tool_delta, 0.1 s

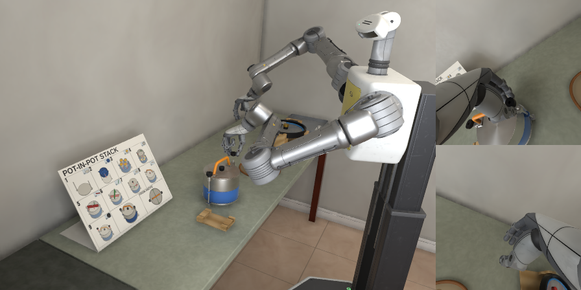R 146 602 1818, -1 100 0, -68 0 73, 34, tips 14 25 134, 25 76 136, 7 75 136, -11 44 71. L 93 643 1459, 0 100 0, 92 0 -40, 18, tips 16 -33 134, 26 -67 136, 7 -67 135, -11 -47 60. Base. Camera 822, 1 39 92, 100 -4 0

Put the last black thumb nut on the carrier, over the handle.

R500500500500500500501t500500500i500500500m500500500r500500500 L500500502500500500485t501485496i498508497m500506497r500500500 B500500500
